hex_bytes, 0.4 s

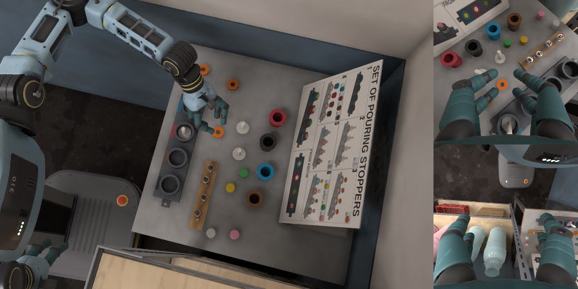R -350 947 -40, 0 100 0, 16 0 99, 112, tips 19 -66 131, 19 66 131, -19 66 131, -19 -66 131. L -17 1176 357, 36 81 -47, -80 0 -60, 24, tips 19 20 131, 19 -20 131, -19 -20 131, -19 20 131. Base. Camera 1295, -1 97 24, 100 1 0

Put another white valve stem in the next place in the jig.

7FE7FD8018008008000008008008008008008008008008008008008008FF52E9EB7A363C898C90800800800800800800800800800800800800800800800
